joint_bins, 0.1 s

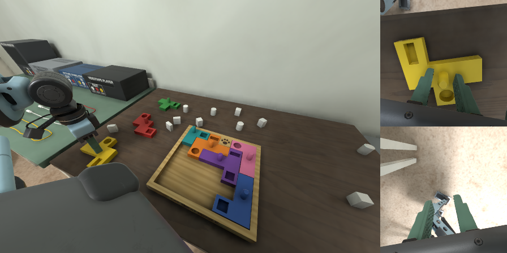R joints 122 135 -61 137 112 -105 -123, 169 -505 111, 1 1 -100, -79 -62 -1, 33. L joints 107 126 -70 139 101 -85 13, 232 491 34, 0 0 -100, 2 100 0, 33. Torso joints 262. Base. Head 40 40. Camera 222 55 371, 58 49 -65, 64 -77 0

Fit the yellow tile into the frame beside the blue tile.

128 128 128 128 128 128 128 76 128 128 128 128 128 128 128 0 128 128 128 128 128 128
